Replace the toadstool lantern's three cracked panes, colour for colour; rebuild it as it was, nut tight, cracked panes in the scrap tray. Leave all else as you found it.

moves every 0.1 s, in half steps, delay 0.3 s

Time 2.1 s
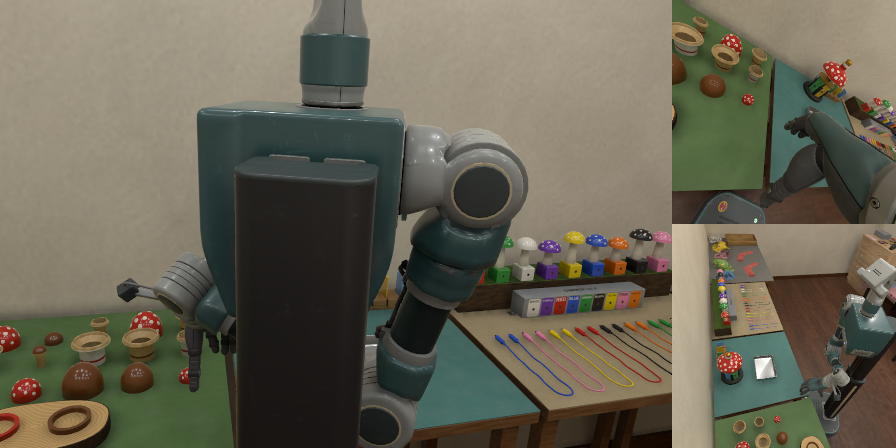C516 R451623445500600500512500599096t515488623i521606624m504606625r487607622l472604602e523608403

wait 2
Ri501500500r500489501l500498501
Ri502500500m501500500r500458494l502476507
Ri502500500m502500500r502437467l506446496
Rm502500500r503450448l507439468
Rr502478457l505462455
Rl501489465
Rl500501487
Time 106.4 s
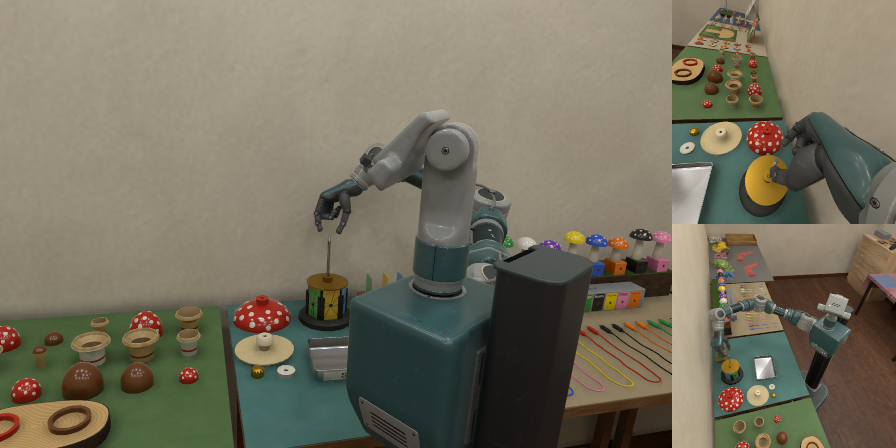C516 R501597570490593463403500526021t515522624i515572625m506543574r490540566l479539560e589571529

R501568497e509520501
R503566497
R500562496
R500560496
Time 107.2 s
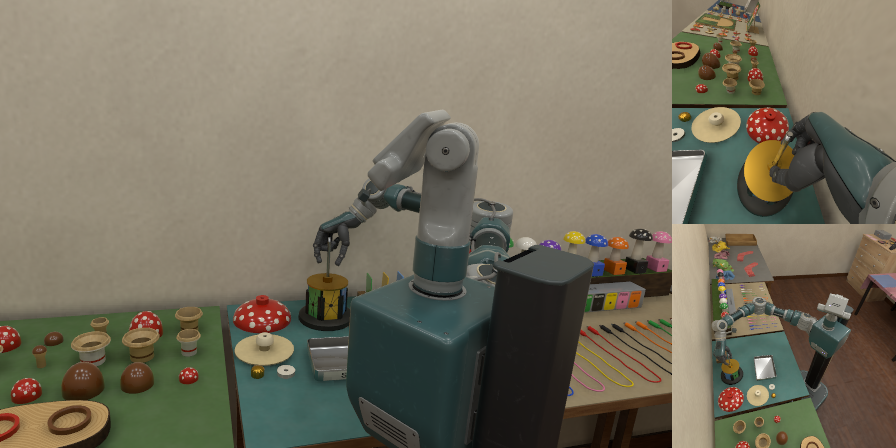C516 R502620570490592463403500526021t515522624i515572625m506543574r490540566l479539560e592579530

R498518496t500504500i500495500
R498504496t500504500i500495500
Rt500503499i500497499
Rt500509497i501491497m500500498r500500498l500500498
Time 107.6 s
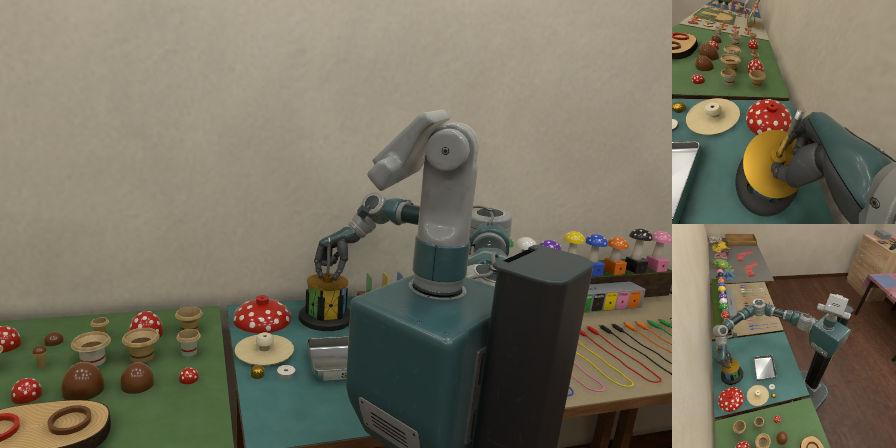C516 R502630571490592463403500526012t515528625i515567626m506543574r490540566l479539560e593583530

Rt501516495i502485495m500500497r500500497l501500497
Rt501517495i502484495m500500497r500500497
Ri502484495m500500497r500500497l501501497
R500496496i503484495m500500497r500500497
R500494496m500500497r500500497l500500498
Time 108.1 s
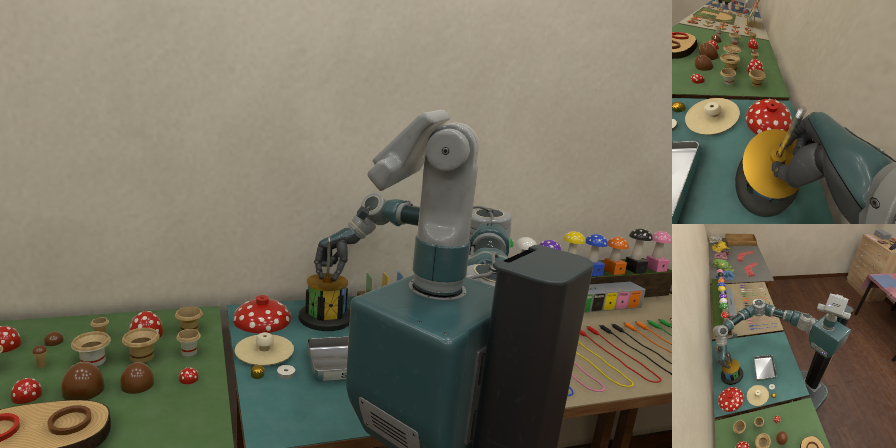C516 R502630571490592463403500526009t515530624i515564625m507543572r490540564l479539558e593583530

R500492496t502511497i502489497m500500497r500500497l500500498
R498482496t502506498i501493498m500500497l500500498
R498468496m500500497r500501497l500501498e496482500
R498448496t502508498m500500497l500501498e494478500
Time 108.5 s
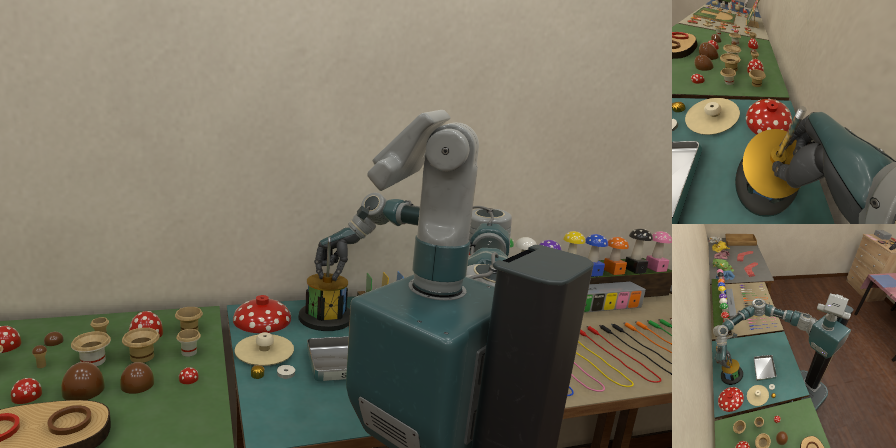C516 R502630571490592463403500526009t514530624i516564625m507544569r490540561l479540555e593583530

R501430497e492476501
R501420497t502511498i501491498m500501498r499501499l500501499
R498414496t502512497i501489497l500501499
R498416496t502513496i501487496r500501499
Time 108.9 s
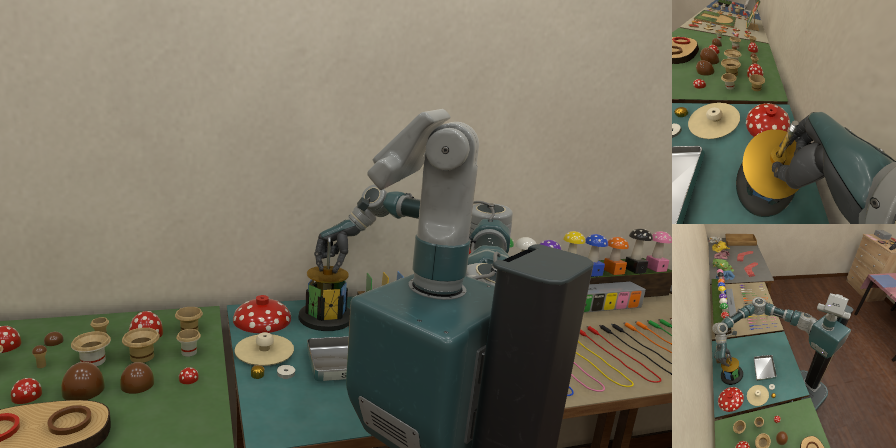C516 R501623571490593463403500526010t515529624i516565625m507544565r490541557l479541552e592580530

R498416496t502515496i502485496r500501499
R498416496t503516495i503484495r500502499
R498416496e480464498
R498418484
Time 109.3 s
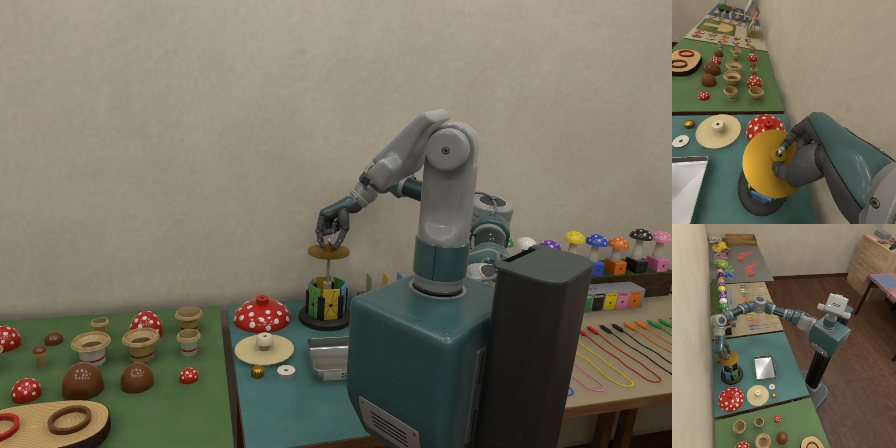C516 R502606571490593464403500526009t515530624i515564625m507545563r490542556l478542551e591575530

R495422461500504500500t502516495
R492450432499506498500
R488490406500510500500
R486526391500512500500
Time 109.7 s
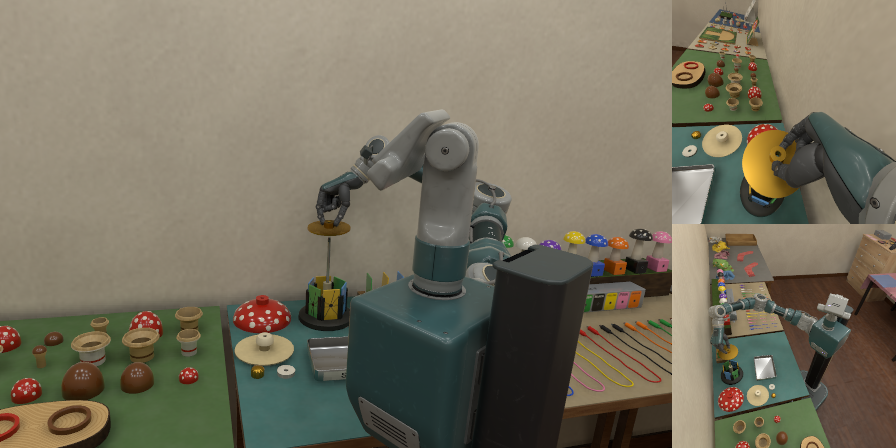C516 R501590569490593464403500526009t516530624i516564625m507545563r490543556l478542551e588569529

R486538387500512500500
R486540387500510500500e547512483
R485540388500510500500
R485538388500512500500
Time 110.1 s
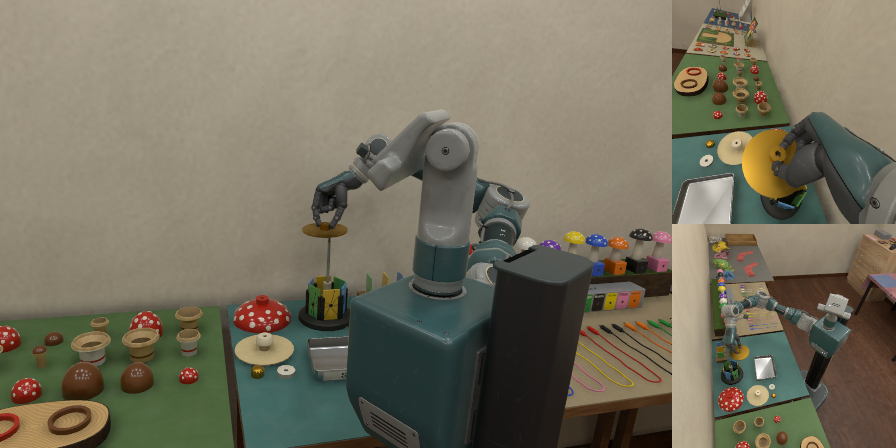C516 R499588553488593464405500532009t516530624i516564625m507545563r490543556l478542551e597569526

R485538388498512501500
R483538388498512501500
R481540389498512501500
R476540389500512500500
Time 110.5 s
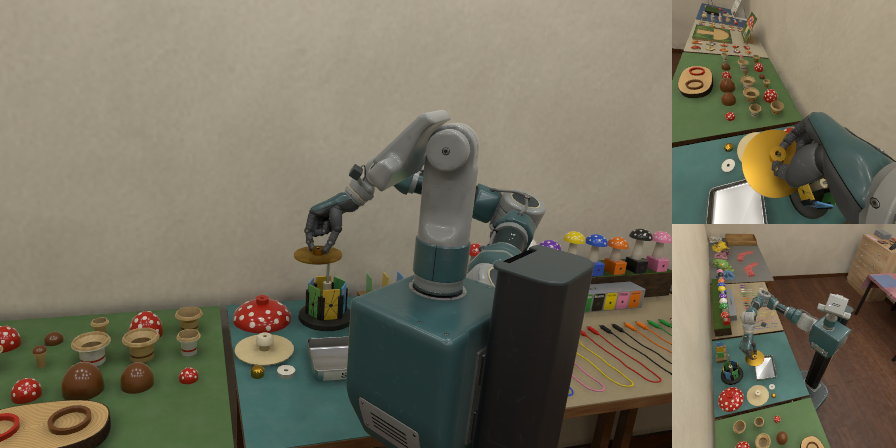C516 R496597529485593466409500541009t516530624i516564625m507545563r490543556l478542551e605571524

R471540391500512500500e470478510
R462538395498512501500e450464514
R452538399498510501500e423458518
R448548409498510501500e407466521
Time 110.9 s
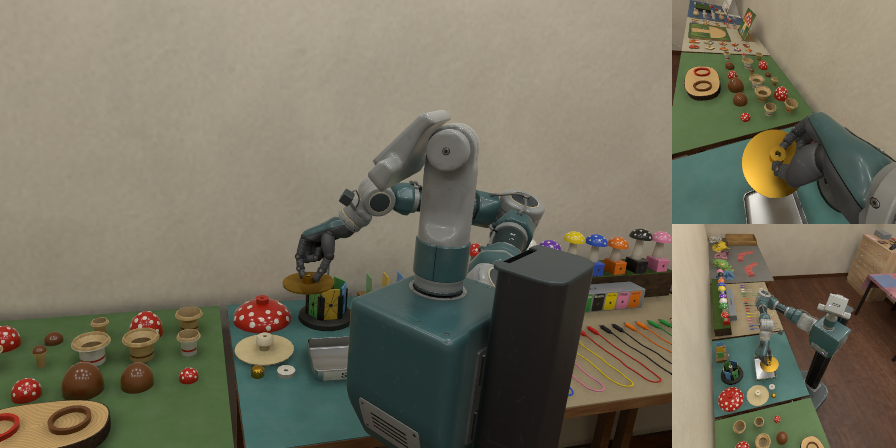C516 R491606507482593467412500548009t516530624i516564625m507545563r490543556l478542551e604571524

R450568425500510500500e399484522
R460588445500508500500e408512522
R473600461498506501500e421534519
R484608476
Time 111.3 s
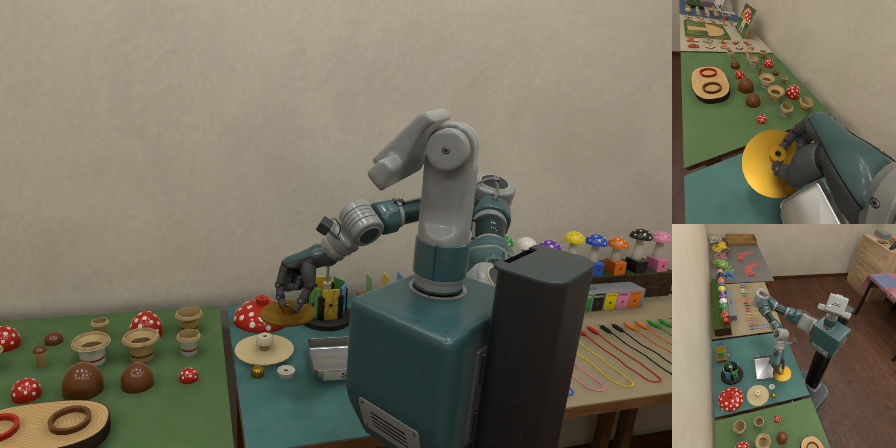C516 R483614490480593468416500554009t516530624i516564625m507545563r490543556l478542551e589563527

R491612484
R494604491
R498584494e477556507
R499554498e488534503
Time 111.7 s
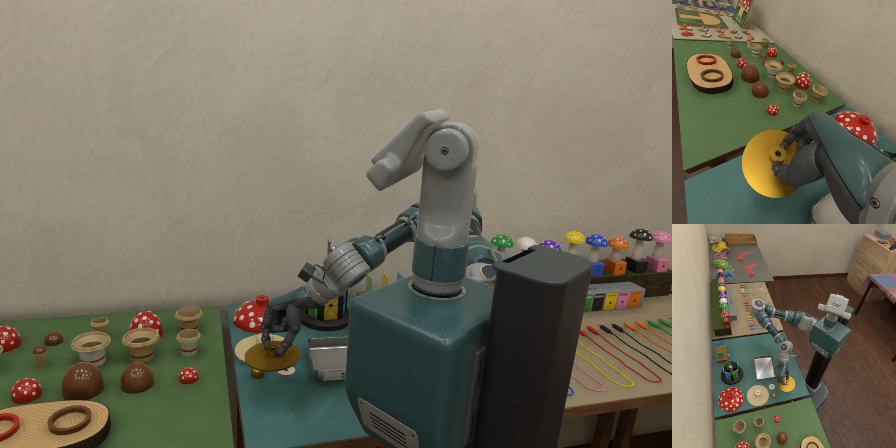C516 R477636481479593469418501557009t516530624i516564625m507545563r490543556l478542551e572569531

R501524497e496516500
Re502506499
hold
hold
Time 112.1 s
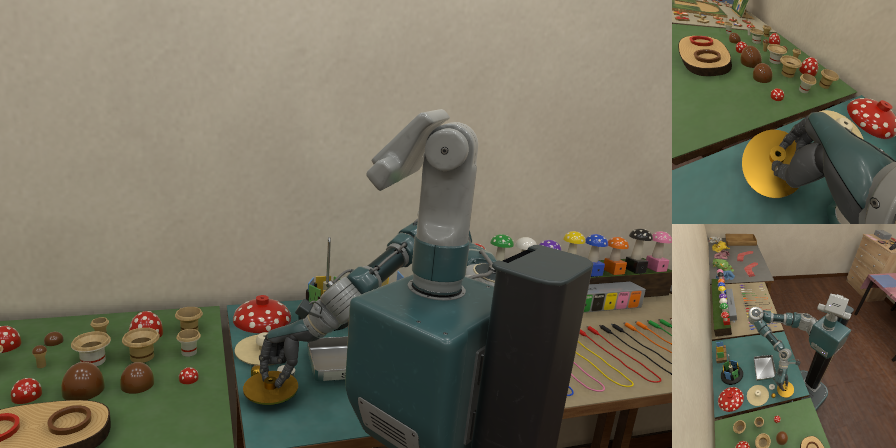C516 R476651480479592469418500557009t516530624i516564625m507545563r490543556l478542551e566580533

hold
hold
R502510499
R502524499t501512497i501488497
R502524499t500504499i500496499
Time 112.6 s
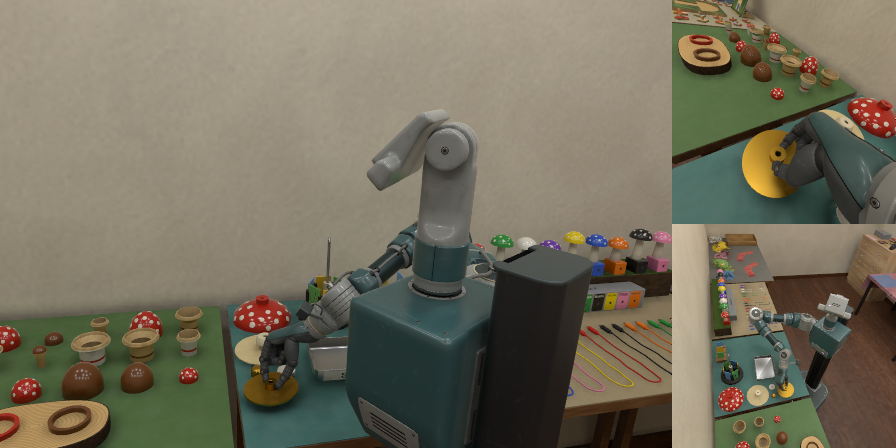C516 R476652480478593469418500557009t516530624i516564625m507545563r490543556l478542551e566581533

R501512497t500499500i500501500
R499502498t500499500i501501500
R501500497t500498500i500501500
Rt500497500i500502500
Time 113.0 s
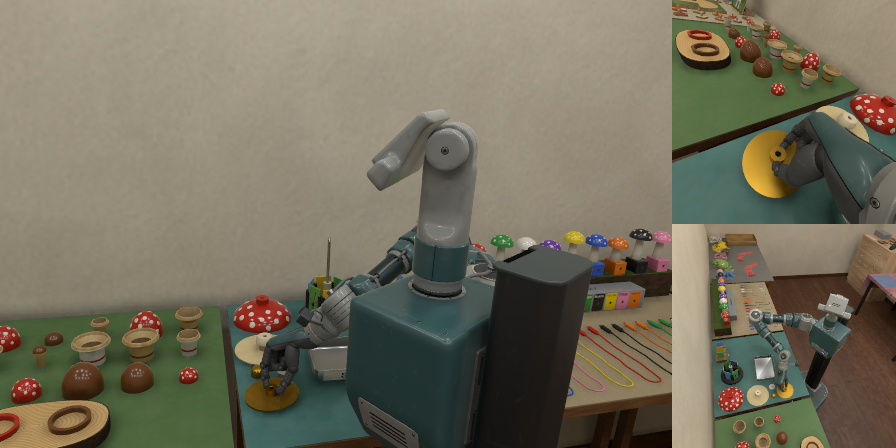C516 R476656481478593469418500557010t515530624i515565626m507545563r490543556l478542551e566584534

Rt500494500i500506500m500500502r500499501l500499501
Rm500499506r500499502l500500503
Rt500496500i500504500m500498507r500498506l500499504
Rt500502500i500498500m499499509r500498509l501498508
